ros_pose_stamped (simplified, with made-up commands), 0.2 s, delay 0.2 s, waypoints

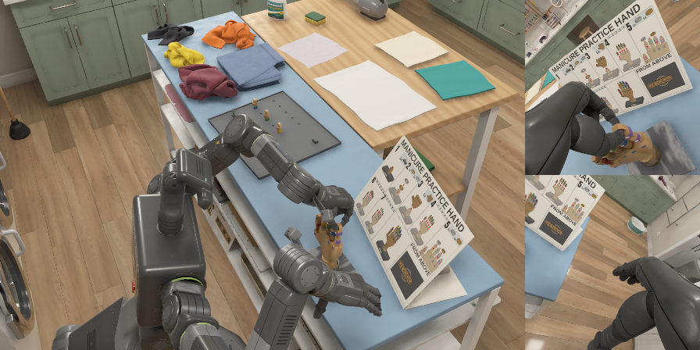R 412 -401 322, 0 0 -100, 100 0 0, 96, tips 15 -12 123, 21 106 124, 4 106 125, -13 107 122, -28 104 102. L 505 -116 251, 6 2 -100, -97 -23 -6, 0, tips 16 -35 124, 17 -56 125, 6 -45 63, -10 -43 56, -22 -41 51. Base. Camera 146 -986 1296, 14 72 -68, 97 -24 -5
right_pose: {position: {x: 0.4117, y: -0.4006, z: 0.3219}, orientation: {x: -0.707, y: -0.707, z: -0.002, w: 0.000}}
right_gripper: {position: 0.0960}
right_thumb: {thumb_x: 0.0150, thumb_y: -0.0121, thumb_z: 0.1231}
right_index: {index_x: 0.0211, index_y: 0.1057, index_z: 0.1242}
right_middle: {middle_x: 0.0040, middle_y: 0.1063, middle_z: 0.1253}
right_ring: {ring_x: -0.0125, ring_y: 0.1067, ring_z: 0.1216}
right_little: {little_x: -0.0281, little_y: 0.1044, little_z: 0.1022}
left_pose: {position: {x: 0.5052, y: -0.1161, z: 0.2507}, orientation: {x: -0.783, y: 0.621, z: -0.018, w: 0.026}}
left_gripper: {position: 0.0005}
left_thumb: {thumb_x: 0.0164, thumb_y: -0.0351, thumb_z: 0.1243}
left_index: {index_x: 0.0167, index_y: -0.0564, index_z: 0.1253}
left_middle: {middle_x: 0.0061, middle_y: -0.0447, middle_z: 0.0631}
left_ring: {ring_x: -0.0100, ring_y: -0.0434, ring_z: 0.0557}
left_little: {little_x: -0.0220, little_y: -0.0415, little_z: 0.0507}
base: {forward: 0.0000, left: 0.0000, turn_left: 0.000}

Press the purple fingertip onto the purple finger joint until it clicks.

right_pose: {position: {x: 0.4119, y: -0.4004, z: 0.3222}, orientation: {x: -0.707, y: -0.707, z: 0.001, w: 0.001}}
right_thumb: {thumb_x: 0.0149, thumb_y: -0.0120, thumb_z: 0.1231}
left_pose: {position: {x: 0.5057, y: -0.1141, z: 0.2467}, orientation: {x: -0.777, y: 0.629, z: -0.011, w: 0.023}}
left_gripper: {position: 0.0000}
left_thumb: {thumb_x: 0.0176, thumb_y: -0.0465, thumb_z: 0.1204}
left_index: {index_x: 0.0179, index_y: -0.0459, index_z: 0.1213}
left_middle: {middle_x: 0.0061, middle_y: -0.0447, middle_z: 0.0629}
left_ring: {ring_x: -0.0103, ring_y: -0.0427, ring_z: 0.0559}
left_little: {little_x: -0.0217, little_y: -0.0415, little_z: 0.0506}
base: {forward: -0.0001, left: -0.0001, turn_left: 0.000}
